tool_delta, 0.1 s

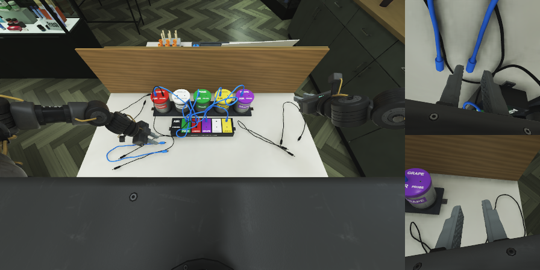R 419 438 403, 0 60 80, 95 -25 19, 28. L -251 658 307, 46 89 4, -10 0 100, 26. Base. Head 0 63. Camera 706, 0 89 46, 100 0 0

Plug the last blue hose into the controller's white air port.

R500500500 L500499507500500500500 B500500500
